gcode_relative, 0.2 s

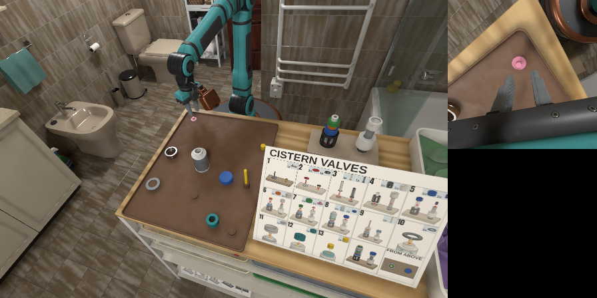R 434 -276 61, 1 1 -100, -64 77 0, 28. Base. Camera 1304 -191 737, -67 2 -74, 15 98 -11

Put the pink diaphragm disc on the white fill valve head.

G91 G1 X-2.4 Y-4.4 Z-1.1
